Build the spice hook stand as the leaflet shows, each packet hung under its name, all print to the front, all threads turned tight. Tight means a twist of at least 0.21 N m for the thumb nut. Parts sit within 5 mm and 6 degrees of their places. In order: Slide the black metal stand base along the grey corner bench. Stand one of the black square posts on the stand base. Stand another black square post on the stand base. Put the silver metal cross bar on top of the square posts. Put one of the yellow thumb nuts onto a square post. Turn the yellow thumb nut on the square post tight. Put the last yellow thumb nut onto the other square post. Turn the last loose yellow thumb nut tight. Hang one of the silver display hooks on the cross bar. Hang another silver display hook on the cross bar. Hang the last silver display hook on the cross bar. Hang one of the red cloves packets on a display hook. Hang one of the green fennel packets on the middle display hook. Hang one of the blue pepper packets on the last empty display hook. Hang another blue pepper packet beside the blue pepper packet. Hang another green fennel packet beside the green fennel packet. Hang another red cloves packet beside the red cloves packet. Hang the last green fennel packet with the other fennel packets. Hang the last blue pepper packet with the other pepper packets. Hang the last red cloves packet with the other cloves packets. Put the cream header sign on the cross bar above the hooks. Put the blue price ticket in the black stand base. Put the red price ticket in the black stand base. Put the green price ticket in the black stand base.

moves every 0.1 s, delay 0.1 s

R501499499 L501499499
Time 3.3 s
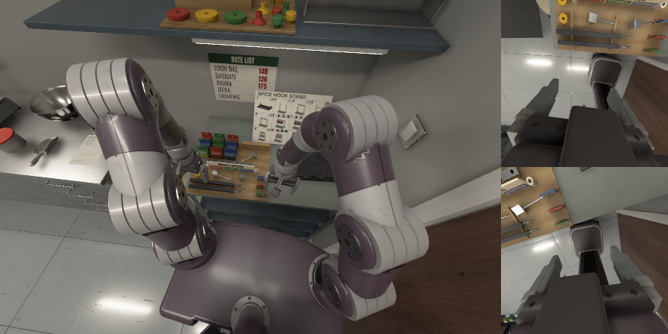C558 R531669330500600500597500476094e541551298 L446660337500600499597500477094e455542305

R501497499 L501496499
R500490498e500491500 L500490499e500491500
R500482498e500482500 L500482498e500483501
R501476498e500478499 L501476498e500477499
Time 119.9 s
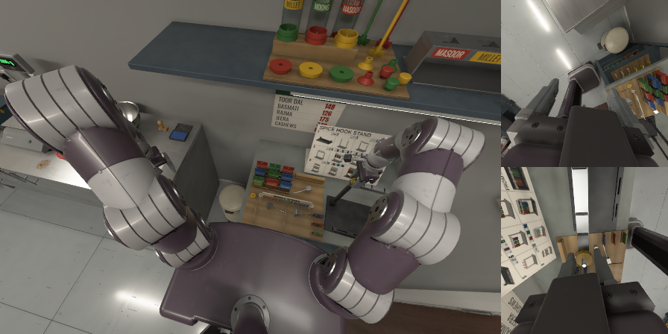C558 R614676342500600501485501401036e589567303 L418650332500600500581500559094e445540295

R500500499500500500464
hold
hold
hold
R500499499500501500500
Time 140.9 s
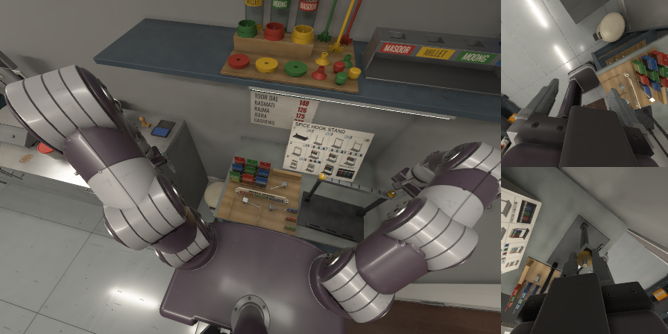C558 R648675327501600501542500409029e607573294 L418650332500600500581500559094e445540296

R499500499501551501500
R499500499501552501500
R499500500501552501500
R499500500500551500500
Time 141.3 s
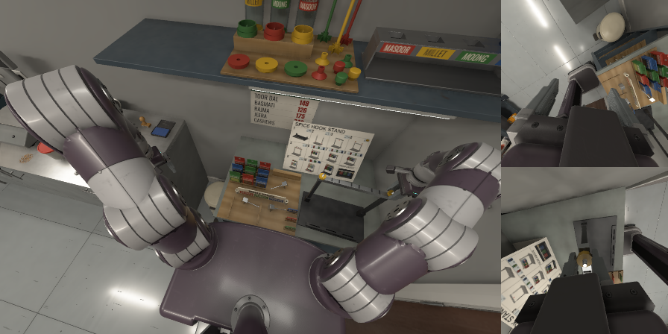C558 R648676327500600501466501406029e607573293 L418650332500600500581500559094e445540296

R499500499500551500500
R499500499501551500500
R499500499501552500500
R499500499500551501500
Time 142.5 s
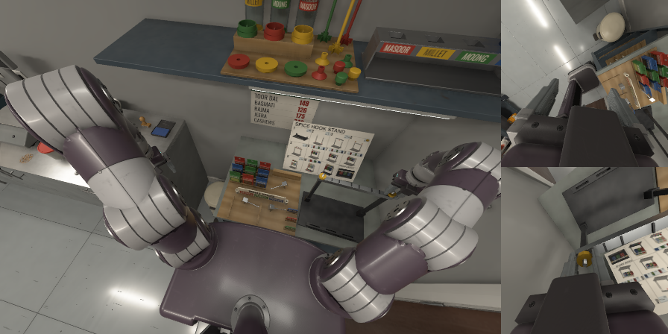C558 R648676327500600501416500554029e607573294 L418650332500600500581500559094e445540296

R500500499500500500510
R500500499500497500500
R500500499501478500500
R499499499501458500500
R499499499500450500500
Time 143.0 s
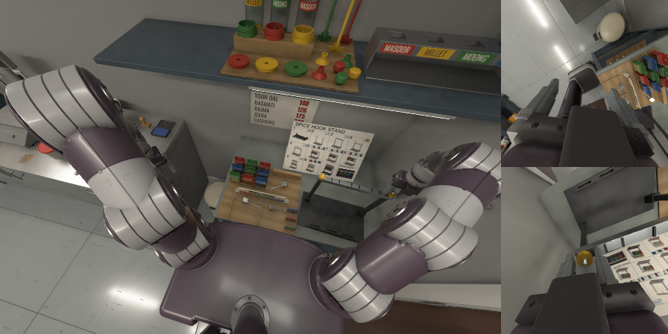C558 R648676327500600501409500542039e607573293 L418650332500600500581500559094e445540295

R499498499500448500500
R500499499500448499500
R500499499500448499500
R499499499500448500500
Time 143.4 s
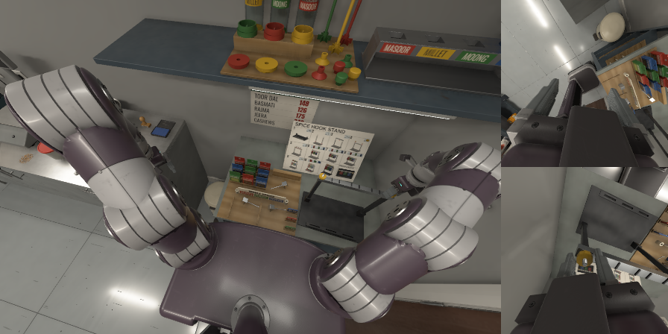C558 R648676327500600501406501467039e607573293 L418650332500600500581500559094e445540295

R499499499500448500500
R500499499500448500500
R500499499500448499500
R499499499500448499500
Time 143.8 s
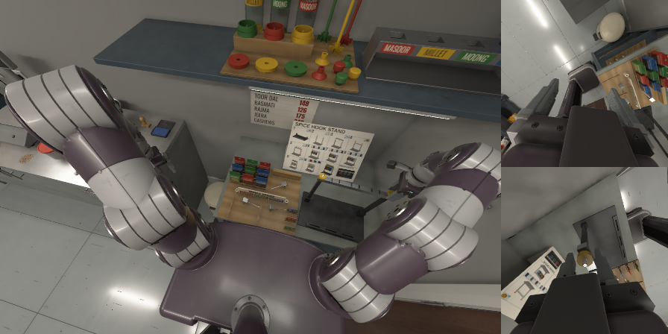C558 R648676327500600501458501409039e607573293 L418650332500600500581500559094e445540295

R499499499500449500500
R499499499500448500500
R499499499500448500500
R499499499500448500500
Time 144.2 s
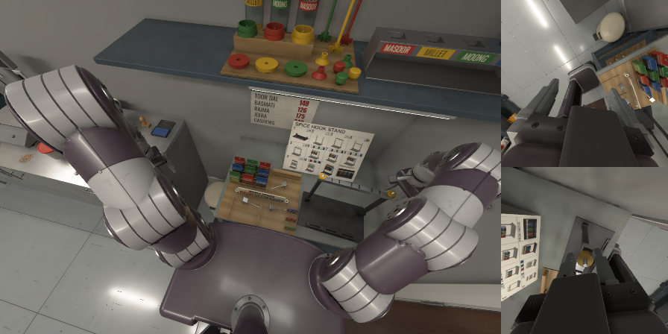C558 R648676327500600501535501406039e607573293 L418650332500600500581500559094e445540295

R500499499500451499500
R500499498500466499500
R499499499500483500500
R499499499500494500500
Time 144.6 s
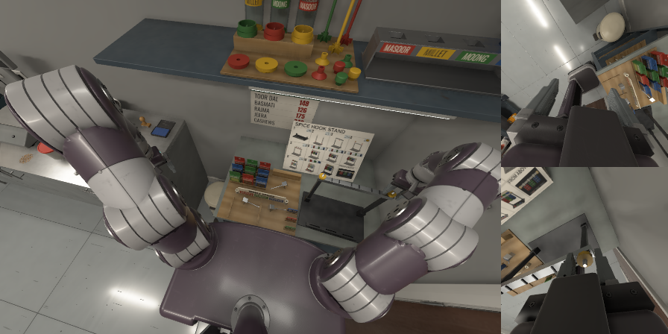C558 R648676327500600501586500449039e607573293 L418650332500600500581500559094e445540295

hold
hold
R500499499500500500461
hold
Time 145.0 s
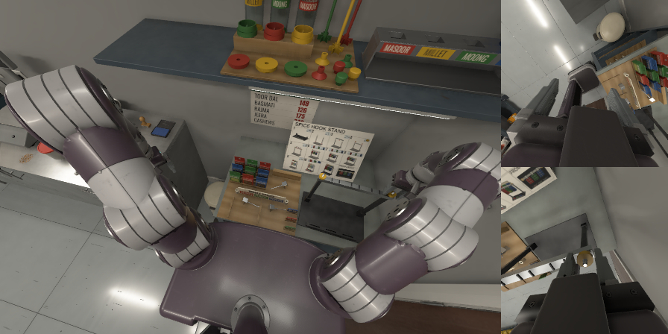C558 R648676327500600501588500453039e607573293 L418650332500600500581500559094e445540295

hold
hold
R499499499500504500500
R499499499500522500500
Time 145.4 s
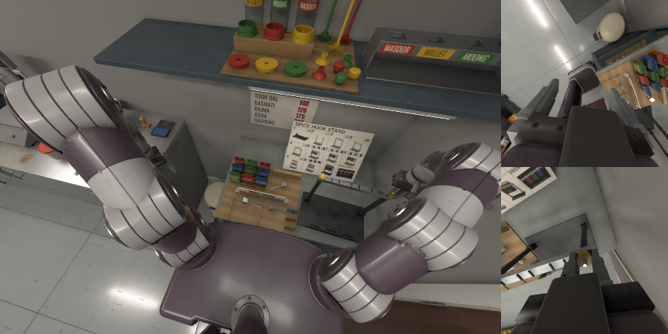C558 R648676327500600501588500453028e607573293 L418650332500600500581500559094e445540295

R499499499500542500500
R499499499500550501500
R499499499501551501500
R499499499501552500500
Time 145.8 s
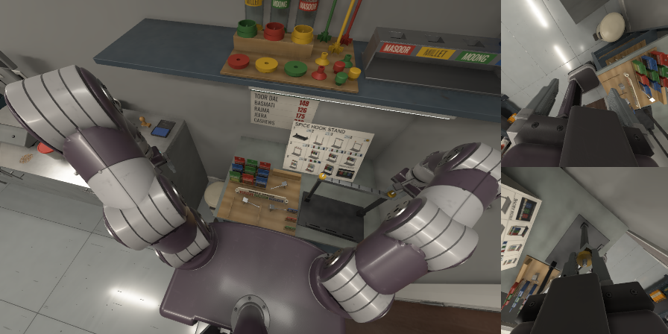C558 R648676327500600501545501411028e607573293 L418650332500600500581500559094e445540295

R499499499500552500500
R499499499500552501500
R499499499501552501500
R499499499500552500500
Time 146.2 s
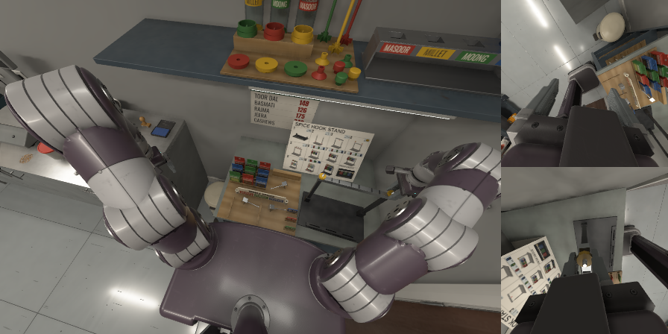C558 R648676327500600501469501405028e607573293 L418650332500600500581500559094e445540296

R499499499500552500500
R499500499500552500500
R499500499500552501500
R499499499500552501500
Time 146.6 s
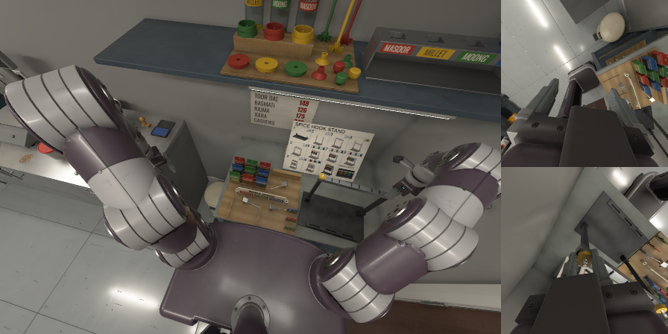C558 R648676327500600501410501456028e607573293 L418650332500600500581500559094e445540296

R499499499500552501500
R499499499500552500500
R499499499500549500500
R499499499501534500500
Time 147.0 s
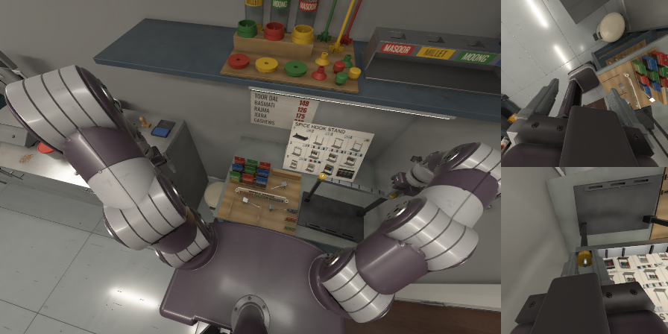C558 R648676327500600501405500532028e607573293 L418650332500600500581500559094e445540296

R499499499501518500500
hold
R500499499500502501500
hold
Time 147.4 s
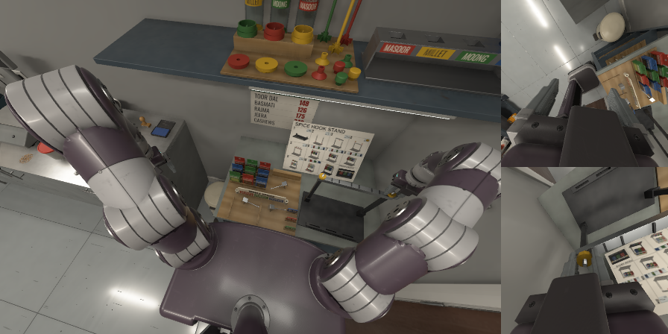C558 R648676327501600501416500554028e607573293 L418650332500600500581500559094e445540296

hold
R499499499501499500510
hold
R499499499500500500500
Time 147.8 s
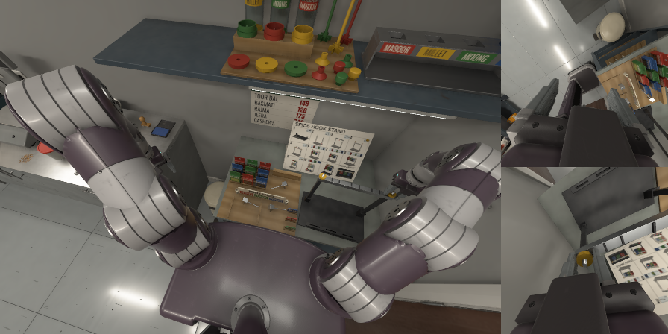C558 R648676327500600501416500554038e607573293 L418650332500600500581500559094e445540296

hold
R500499499500499500500
R499499499500492500500
R499499499500483500500
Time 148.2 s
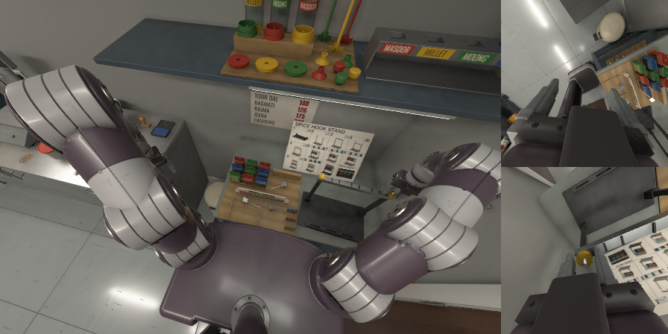C558 R648676327500600501415500552038e607573293 L418650332500600500581500559094e445540295

R499499499501469500500
R500499499501457500500
R500499499500452499500
R499499499500451499500
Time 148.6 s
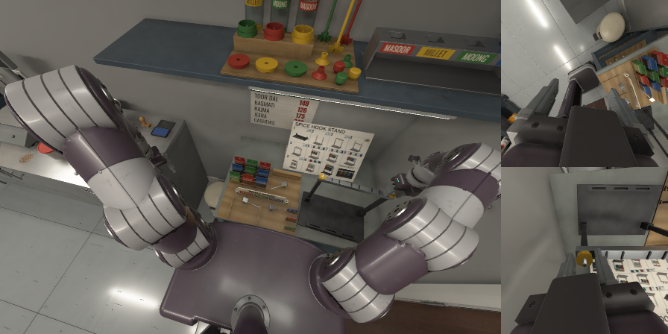C558 R648676327500600501400500503038e607573293 L418650332500600500581500559094e445540296

R499499499500450500500
R499499499500450500500
R500499499500450499500
R500499499500451499500
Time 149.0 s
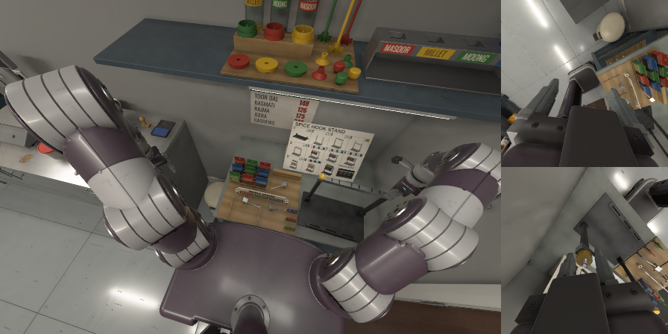C558 R648676327500600501425501434038e607573293 L418650332500600500581500559094e445540295

R499499499500451500500
R499499499500450500500
R500499499500450500500
R500499499500451500500
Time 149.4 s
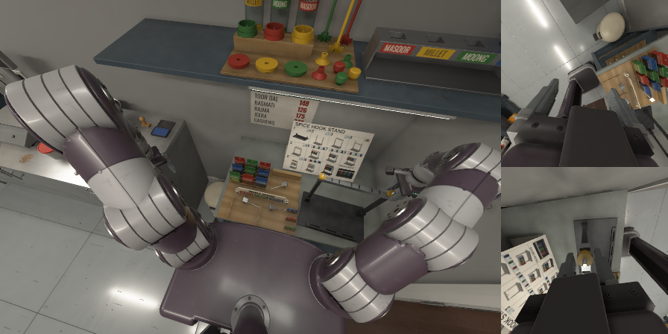C558 R648676327500600501491501400038e607573293 L418650332500600500581500559094e445540295

R499499499500451499500
R499499499500450499500
R499499499500450500500
R499499499500453500500
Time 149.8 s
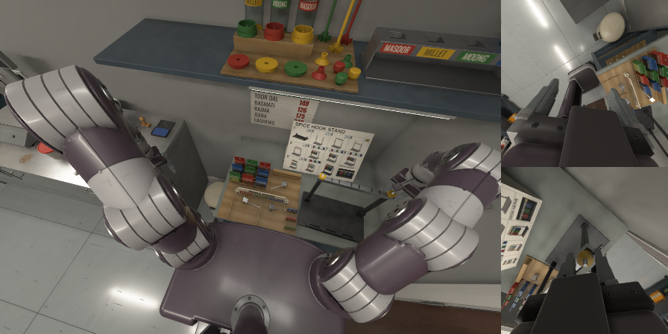C558 R648676327500600501562501421038e607573293 L418650332500600500581500559094e445540295

R500499499500468500500
R500499499500483500500
hold
hold
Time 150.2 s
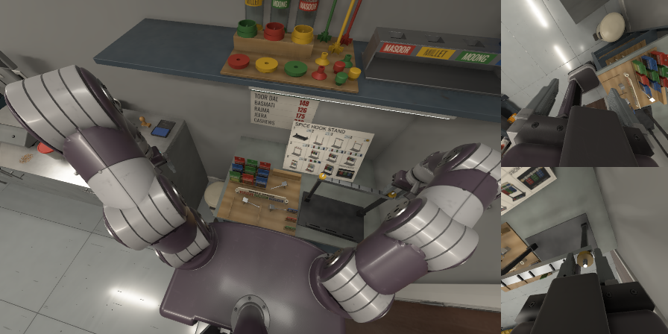C558 R648676327500600501588501453038e607574293 L418650332500600500581500559094e445540295

hold
R499499498500500500462
hold
hold
hold
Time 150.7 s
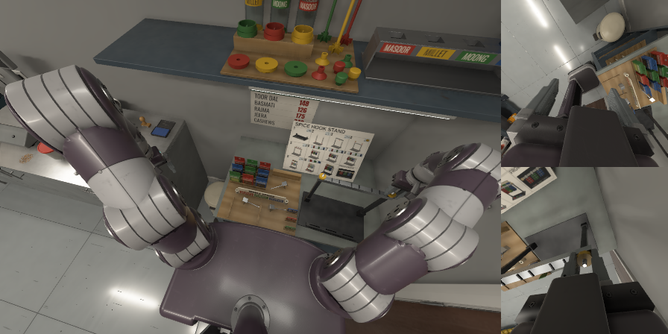C558 R648676327500600501588501453027e607574293 L418650332500600500581500559094e445540295

R500499499500512500500
R500499499500533500500
R499499499500547500500
R499499499500551500500
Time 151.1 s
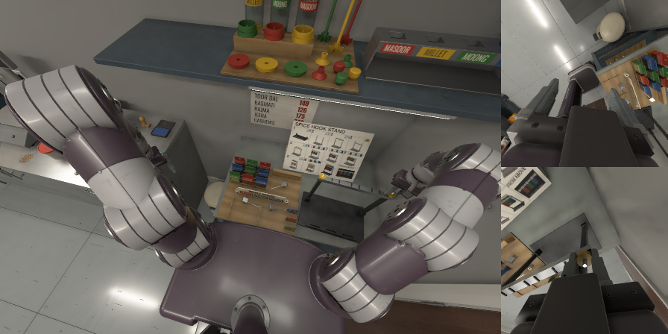C558 R648676327500600501575501434027e607574293 L418650332500600500581500559094e445540295

R499499499500552500500
R499499499500552500500
R499499499500552501500
R499499499500552501500
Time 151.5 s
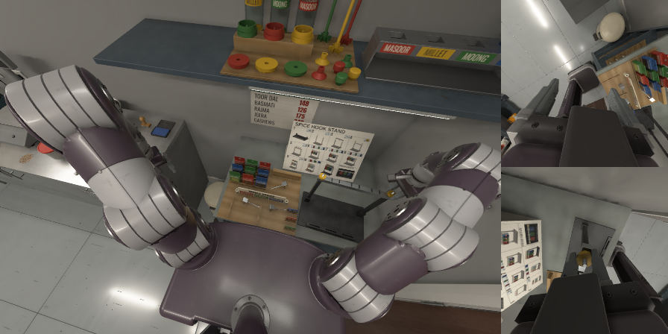C558 R648676327501600501507501400027e607573293 L418650332500600500581500559094e445540295

R499499499500552501500
R499499499500552501500
R499499499500552501500
R499499499500552501500
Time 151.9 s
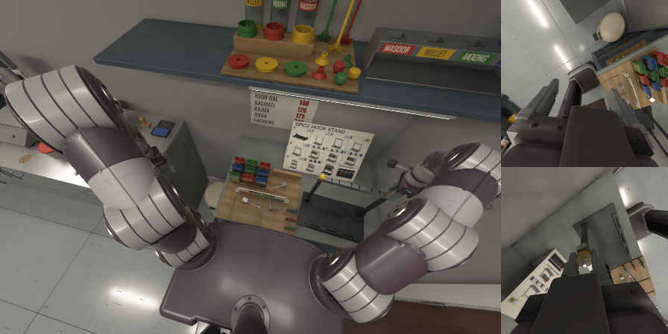C558 R648676327501600501434501425027e607573293 L418650332500600500581500559094e445540295

R499499499500552501500
R499499499501552501500
R499499499501552501500
R499499499501552501500
